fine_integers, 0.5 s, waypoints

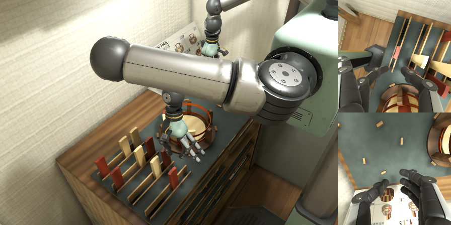R 562 -261 199, 0 0 -100, 3 100 0, 24, tips 0 -22 145, 23 20 146, 0 20 146, -23 20 146. L 351 250 182, -19 22 -96, 95 31 -12, 26, tips 0 23 145, 23 -99 132, 0 -21 147, -23 -100 131. Base. Camera -62 683 951, 51 -52 -68, -74 -67 -5
56213,-26114,19887,431,31392,33,2404,0,-2194,14454,2303,1975,14629,0,1980,14648,-2303,1996,14625,35125,24988,18208,-16949,-22900,-986,2591,0,2271,14490,2303,-9898,13236,0,-2090,14670,-2303,-10041,13117,0,0,0

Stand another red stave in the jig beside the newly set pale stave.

56227,-26101,19907,431,31392,37,2420,0,-2208,14450,2303,1986,14624,0,2018,14642,-2303,2006,14619,34354,27376,16732,-19629,-20371,-1866,2645,0,2294,14485,2303,-10328,12829,0,-2175,14661,-2303,-10414,12750,-9,6,6
